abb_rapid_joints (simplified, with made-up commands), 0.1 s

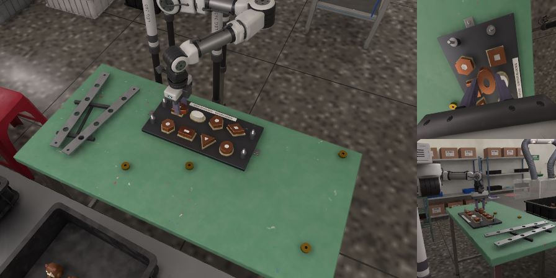R joints -80 96 90 128 -95 -87 59, 606 105 95, 0 0 -100, -96 29 0, 36. Torso joints 619. Base. Camera 1381 355 1023, -57 -11 -81, -19 98 0
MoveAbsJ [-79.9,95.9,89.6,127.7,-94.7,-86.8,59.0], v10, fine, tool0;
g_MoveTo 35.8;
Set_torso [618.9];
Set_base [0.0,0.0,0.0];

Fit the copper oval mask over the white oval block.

MoveAbsJ [-87.2,95.6,91.6,128.5,-93.2,-85.4,63.5], v300, fine, tool0;
g_MoveTo 0.2;
